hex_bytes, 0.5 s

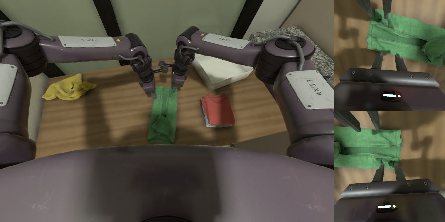R 38 606 441, -17 99 -2, -4 1 100, 30. L -67 597 397, 17 99 1, 8 0 -100, 34. Base. Head 0 64. Camera 672, 0 90 43, 100 0 0

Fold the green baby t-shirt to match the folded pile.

7FB7FD8327FB8068D2BB488A6608857B780192FB92800800800800800
